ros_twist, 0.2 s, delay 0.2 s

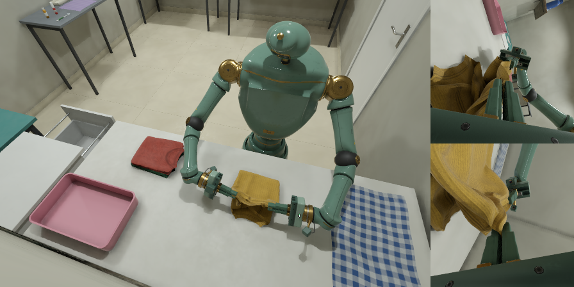R 595 -79 109, 13 99 -10, -49 15 86, 3. L 600 77 107, 6 -99 -11, -49 -12 86, 4. Base. Camera 1000 4 964, -59 -22 -78, -32 95 -3

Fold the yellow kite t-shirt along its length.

right_twist: {linear: {x: -0.039, y: -0.001, z: 0.102}, angular: {x: -0.09, y: -0.53, z: 0.00}}
right_gripper: {position: 0.000}
left_twist: {linear: {x: -0.040, y: -0.002, z: 0.102}, angular: {x: 0.06, y: -0.53, z: 0.00}}
left_gripper: {position: 0.000}
cmd_vel: {linear: {x: 0.000, y: 0.000}, angular: {z: 0.00}}
